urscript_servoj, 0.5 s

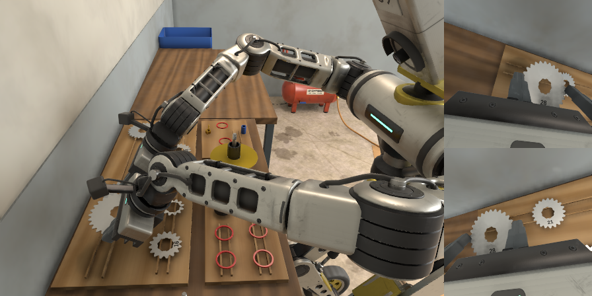R joints 106 11 -113 68 76 -55 76, 662 -48 105, 64 3 -77, -12 -98 -13, 0. L joints 104 19 -112 68 84 -47 53, 676 85 106, 61 -16 -77, -10 -99 13, 0. Torso joints 294. Base. Camera 542 480 554, -15 -81 -57, -98 17 1
servoj([1.8416, 0.1954, -1.9783, 1.1853, 1.3291, -0.9592, 1.3222]) # right
rq_move(255) # right
servoj([1.8216, 0.3355, -1.9572, 1.1782, 1.4726, -0.8182, 0.9194]) # left
rq_move(255) # left
set_torso([0.294])
set_base([0.000, 0.000, 0.0000])

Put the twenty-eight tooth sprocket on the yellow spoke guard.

servoj([2.0446, 0.4774, -1.9743, 1.7331, 1.2893, -1.0400, 1.4833]) # right
servoj([2.0442, 0.3982, -1.9825, 1.6599, 1.3420, -0.9745, 1.4051]) # left
set_base([0.000, 0.000, -0.0005])
